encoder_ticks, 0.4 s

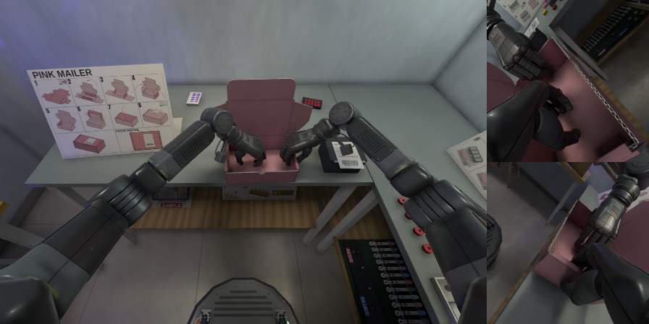R joints 54 32 -50 66 93 -77 -74, 522 -171 813, 0 6 -100, -3 100 6, 3, tips 14 39 123, 20 57 124, 4 58 123, -12 58 120, -27 60 109. L joints 54 9 -52 66 66 -70 -56, 532 -20 800, 14 6 -99, 3 100 6, 35, tips 15 -21 124, 21 -70 125, 4 -72 125, -12 -72 121, -27 -75 109. Torso joints 294. Base. Head 0 50. Camera 86 0 1378, 61 0 -79, 0 -100 0
2663,2417,1478,2800,3107,1167,1209,3,14,39,123,20,57,124,4,58,123,-12,58,120,-27,60,109,2662,2150,1453,2794,2795,1248,1405,35,15,-21,124,21,-70,125,4,-72,125,-12,-72,121,-27,-75,109,294,0,0,2048,2047,2616

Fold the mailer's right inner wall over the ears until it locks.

2687,2419,1494,2696,3119,1133,1134,1,19,74,103,20,42,117,4,48,120,-11,50,117,-27,60,109,2705,2051,1443,2646,2785,1277,1368,42,15,-21,124,22,-84,127,4,-72,125,-12,-73,121,-27,-74,109,294,0,0,2048,2045,2615
